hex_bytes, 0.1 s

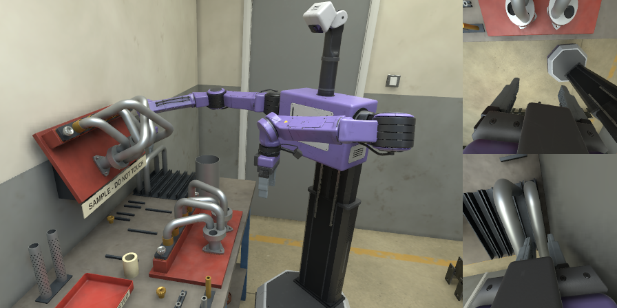R -405 540 1421, -7 100 1, -98 -7 19, 32. L 129 472 913, 0 100 0, 38 0 92, 81. Base. Camera 1523, 1 36 93, 100 -2 0

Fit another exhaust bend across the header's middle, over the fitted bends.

800800843800800800A8380080080080080080022A800800800
